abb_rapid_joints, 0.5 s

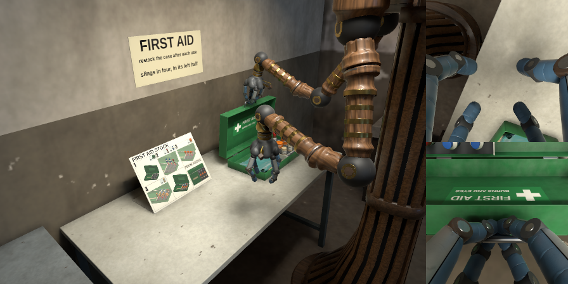R joints 10 28 -7 96 2 -107 -41, 771 -303 1166, 27 -3 -96, 76 63 19, 0, tips 0 -10 178, 10 0 179, 0 9 179, -11 0 178. L joints -53 -27 41 130 19 -108 -95, 383 265 1019, 0 0 -100, 43 90 -1, 80, tips 0 50 179, 50 0 179, 0 -50 179, -50 0 179. Torso joints 650. Base. Camera -126 1296 1678, 56 -73 -40, -81 -59 -5
T_ROB_R: MoveAbsJ [10.0,27.6,-6.7,95.6,2.2,-107.0,-41.1], vmax, fine, tool0;
T_ROB_R: g_MoveTo 0.0;
T_ROB_R: Set_thumb [0.0,-9.7,178.3];
T_ROB_R: Set_index [10.3,0.0,178.7];
T_ROB_R: Set_middle [-0.3,9.4,179.1];
T_ROB_R: Set_ring [-10.8,-0.5,178.4];
T_ROB_L: MoveAbsJ [-53.0,-27.0,41.2,129.5,18.6,-107.6,-94.7], vmax, fine, tool0;
T_ROB_L: g_MoveTo 79.9;
T_ROB_L: Set_thumb [0.0,49.8,179.0];
T_ROB_L: Set_index [49.7,-0.2,178.6];
T_ROB_L: Set_middle [0.0,-49.7,178.8];
T_ROB_L: Set_ring [-49.7,-0.1,178.9];
Set_torso [649.6];
Set_base [0.0,0.0,0.0];

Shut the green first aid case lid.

T_ROB_R: MoveAbsJ [10.6,18.6,-7.2,108.3,0.9,-105.9,-41.4], vmax, fine, tool0;
T_ROB_R: Set_thumb [0.0,8.3,167.4];
T_ROB_R: Set_index [-16.3,0.0,161.3];
T_ROB_R: Set_middle [-0.3,-18.0,160.7];
T_ROB_R: Set_ring [15.3,-0.4,161.5];
T_ROB_L: MoveAbsJ [-53.0,-27.1,41.2,129.5,18.6,-107.6,-94.7], vmax, fine, tool0;
T_ROB_L: g_MoveTo 80.4;
T_ROB_L: Set_thumb [0.0,50.1,179.0];
T_ROB_L: Set_index [50.1,-0.2,178.5];
T_ROB_L: Set_middle [0.0,-50.2,178.4];
T_ROB_L: Set_ring [-50.2,-0.1,178.4];
Set_base [-0.1,-0.2,0.0];
